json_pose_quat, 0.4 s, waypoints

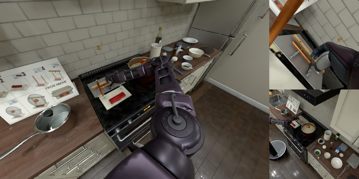R 581 -358 74, 29 -13 -95, 95 -4 30, 19, tips 13 23 104, 20 55 105, 5 55 105, -8 34 55, -18 33 50. Base. Camera 99 -66 576, 41 -53 -74, -79 -61 0
{"arm": {"position": [0.581, -0.358, 0.074], "rotation": [0.149, 0.719, 0.676, 0.063], "gripper": 0.019, "thumb": [0.013, 0.023, 0.104], "index": [0.020, 0.055, 0.105], "middle": [0.005, 0.055, 0.105], "ring": [-0.008, 0.034, 0.055], "little": [-0.018, 0.033, 0.050]}, "base": [0.000, 0.000, 0.000]}

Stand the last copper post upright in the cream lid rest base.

{"arm": {"position": [0.622, -0.371, 0.063], "rotation": [0.044, 0.778, 0.617, 0.109], "index": [0.020, 0.055, 0.106], "middle": [0.005, 0.055, 0.106], "ring": [-0.008, 0.034, 0.056], "little": [-0.018, 0.032, 0.049]}, "base": [0.000, 0.000, -0.001]}
